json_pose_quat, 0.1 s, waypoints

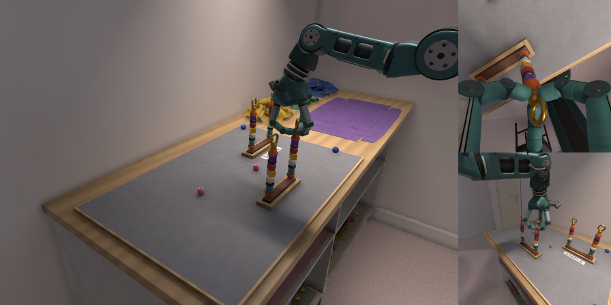R 588 -25 170, -18 -11 -98, -84 -49 21, 11, tips 0 -14 135, 12 7 136, -12 7 136. Base. Camera 260 738 510, 52 -73 -44, -81 -59 2
{"arm": {"position": [0.588, -0.025, 0.170], "rotation": [0.092, 0.863, -0.494, -0.053], "gripper": 0.011, "thumb": [0.000, -0.014, 0.135], "index": [0.012, 0.007, 0.136], "middle": [-0.012, 0.007, 0.136]}, "base": [0.000, 0.000, 0.000]}

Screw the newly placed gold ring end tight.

{"arm": {"position": [0.587, -0.023, 0.169], "rotation": [0.076, 0.741, -0.664, -0.068], "gripper": 0.000, "thumb": [0.000, -0.009, 0.132], "index": [0.004, 0.003, 0.130], "middle": [-0.003, 0.002, 0.130]}}
